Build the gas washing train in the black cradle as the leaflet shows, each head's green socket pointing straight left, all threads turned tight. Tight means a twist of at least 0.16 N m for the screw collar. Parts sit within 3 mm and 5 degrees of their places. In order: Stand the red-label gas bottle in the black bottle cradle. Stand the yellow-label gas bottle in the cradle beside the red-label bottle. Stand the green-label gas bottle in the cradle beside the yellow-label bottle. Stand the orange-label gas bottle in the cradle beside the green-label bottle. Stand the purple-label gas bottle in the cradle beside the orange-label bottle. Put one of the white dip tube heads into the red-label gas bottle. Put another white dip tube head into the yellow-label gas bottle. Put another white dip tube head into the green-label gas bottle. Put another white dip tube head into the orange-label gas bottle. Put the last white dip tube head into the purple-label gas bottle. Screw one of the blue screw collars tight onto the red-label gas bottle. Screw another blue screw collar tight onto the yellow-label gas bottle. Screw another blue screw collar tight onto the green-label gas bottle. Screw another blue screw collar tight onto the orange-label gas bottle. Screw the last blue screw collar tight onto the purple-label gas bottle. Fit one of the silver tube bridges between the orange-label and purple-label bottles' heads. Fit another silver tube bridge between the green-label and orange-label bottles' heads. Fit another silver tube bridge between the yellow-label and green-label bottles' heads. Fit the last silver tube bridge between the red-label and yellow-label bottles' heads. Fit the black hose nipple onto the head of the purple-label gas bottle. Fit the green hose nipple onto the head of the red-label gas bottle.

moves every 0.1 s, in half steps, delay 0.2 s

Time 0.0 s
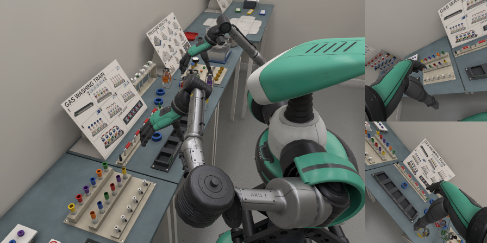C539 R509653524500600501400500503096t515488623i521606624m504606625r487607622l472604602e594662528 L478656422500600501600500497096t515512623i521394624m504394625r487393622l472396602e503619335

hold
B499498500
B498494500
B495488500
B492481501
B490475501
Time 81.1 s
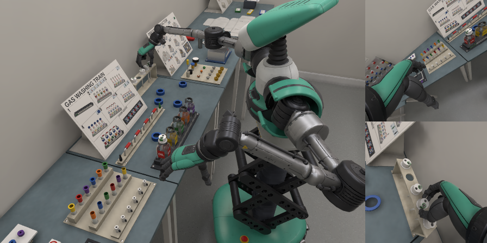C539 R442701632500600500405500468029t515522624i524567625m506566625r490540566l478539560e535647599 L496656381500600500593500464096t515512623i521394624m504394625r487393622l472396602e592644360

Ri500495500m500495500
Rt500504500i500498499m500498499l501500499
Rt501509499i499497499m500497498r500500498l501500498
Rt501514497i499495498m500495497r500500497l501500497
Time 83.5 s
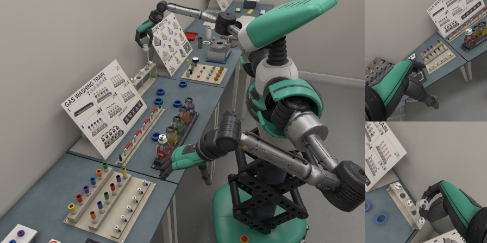C539 R447665616500600501400500501023t515524624i524563626m506562625r490543556l478542551e553633609 L496656381500600500593500464096t515512623i521394624m504394625r487393622l472396602e592645360

R528502386500542498500
R528500386500544498500e493488496
R528502386498544500500e479482489
R529500386498544500500e469476483
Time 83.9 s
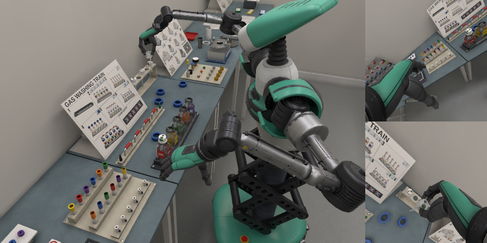C539 R453665593500600501405500531023t515524624i524563626m506562625r490543556l478542551e556633611 L496656381500600500593500464096t515512623i521394624m504394625r487393622l472396602e592645360

R530504388500544498500e454474474
R529500386500544498500e444466464
R529502386500544498500
R529500386498542499500
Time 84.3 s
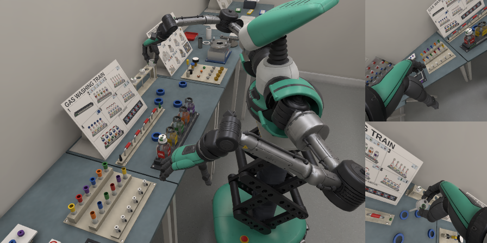C539 R459666570500600501418499558023t515524624i524563626m506562625r490543556l478542551e548628606 L496656381500600500593500464096t515512623i521394624m504394625r487393622l472396602e592644360

R529502386498542499500
R529500386500544498500e427470427
R529500386500544498500e431454412
R529500386500544498500e445436402
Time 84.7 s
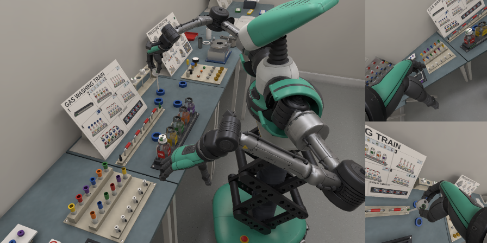C539 R465666548500600500439499579023t515524624i524563626m506562625r490543556l478542551e534622594 L496656381500600500593500464096t515512623i521394624m504394625r487393622l472396602e592644360

R529498386500544500500e456426389
R532500387500544500500e466430379
R532500387500542500500e479434371
R532500387498542499500e487444365
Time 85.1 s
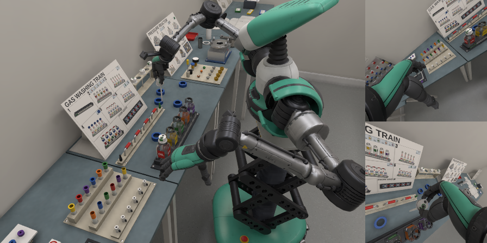C539 R471666525500600501465499594023t515524624i524563626m506562625r490543556l478542551e524608572 L496656381500600500593500464096t515512623i521394624m504394625r487393622l472396602e592644360

R530498388498544500500e487470373
R532500387498544500500e487494380
R532504389498542499500e487512388
R526510405498536499500e482530412
